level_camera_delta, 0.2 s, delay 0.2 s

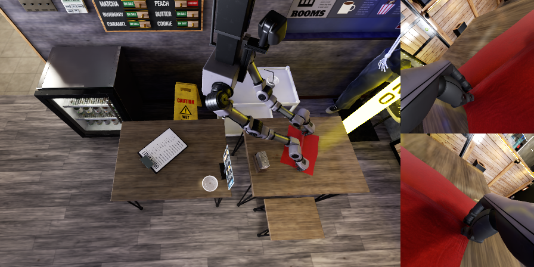R 737 1445 468, 0 100 0, 92 0 -38, 0, tips 14 36 124, 21 50 125, 5 51 125, -11 48 122, -28 48 110. L 837 1445 720, 0 100 0, -91 0 41, 0, tips 14 -36 125, 21 -51 126, 5 -51 126, -11 -47 122, -28 -48 109. Base. Camera 2200, 1 90 45, 100 -2 0

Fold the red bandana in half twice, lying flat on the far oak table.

R496489500500500501500t504527488i499483492m500493496r500500500l500500500 L497490503500500501500t504469486i499517493m500508496r499500500l500500500 B500500500
